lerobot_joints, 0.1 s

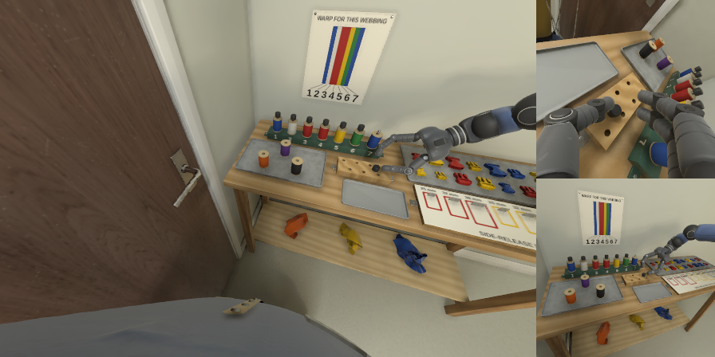R joints 108 63 -117 105 -40 48 98, 708 -246 84, -14 80 -59, 67 51 53, 36, tips 0 -30 176, 15 28 178, -15 29 178. Torso joints 589. Base. Camera 130 14 542, 63 19 -76, 28 -96 -1
{"j1.pos": 107.8, "j2.pos": 62.7, "j3.pos": -116.6, "j4.pos": 104.6, "j5.pos": -39.9, "j6.pos": 48.0, "j7.pos": 97.8, "grip.pos": 23, "thumb_x.pos": 0.0, "thumb_y.pos": -29.7, "thumb_z.pos": 176.3, "index_x.pos": 15.2, "index_y.pos": 28.0, "index_z.pos": 177.7, "middle_x.pos": -15.2, "middle_y.pos": 28.8, "middle_z.pos": 177.8, "t1.pos": 589.2, "forward.pos": 0.0, "left.pos": 0.0, "turn_left.pos": 0.0}

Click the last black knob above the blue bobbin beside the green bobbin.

{"j1.pos": 112.3, "j2.pos": 60.5, "j3.pos": -118.6, "j4.pos": 106.1, "j5.pos": -45.1, "j6.pos": 43.6, "j7.pos": 91.6, "grip.pos": 23, "thumb_x.pos": 0.0, "thumb_y.pos": -29.5, "thumb_z.pos": 176.3, "index_x.pos": 15.2, "index_y.pos": 27.5, "index_z.pos": 177.7, "middle_x.pos": -15.2, "middle_y.pos": 28.9, "middle_z.pos": 177.8, "t1.pos": 589.2, "forward.pos": 0.0, "left.pos": -0.1, "turn_left.pos": 0.0}
